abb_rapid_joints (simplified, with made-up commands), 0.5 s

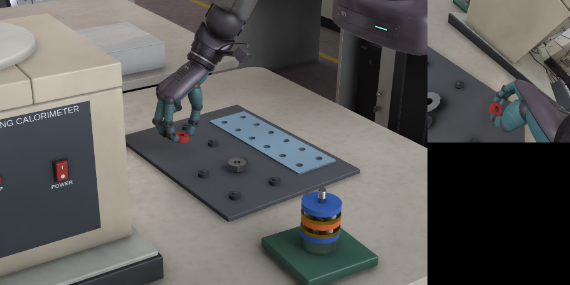R joints -21 63 -37 114 -42 -41 53, 527 -46 54, 0 0 -100, 100 7 0, 24, tips 15 27 124, 24 66 125, 6 67 125, -9 41 58, -21 39 53. Torso joints 727. Base. Camera 1063 1105 631, -42 -80 -43, -88 47 -1
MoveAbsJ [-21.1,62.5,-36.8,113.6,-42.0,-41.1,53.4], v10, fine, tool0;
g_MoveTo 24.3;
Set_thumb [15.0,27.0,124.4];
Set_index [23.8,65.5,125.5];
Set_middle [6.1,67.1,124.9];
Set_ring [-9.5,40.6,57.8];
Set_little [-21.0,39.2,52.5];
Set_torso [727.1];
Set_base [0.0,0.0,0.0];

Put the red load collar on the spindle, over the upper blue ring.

MoveAbsJ [-24.9,53.8,-37.9,117.1,-47.2,-35.9,57.4], v80, fine, tool0;
g_MoveTo 9.3;
Set_thumb [15.9,37.7,122.2];
Set_index [22.8,59.7,124.4];
Set_middle [6.1,63.3,123.0];
Set_ring [-10.5,41.4,57.0];
Set_little [-21.0,40.3,51.7];
Set_base [-0.1,-0.2,0.0];
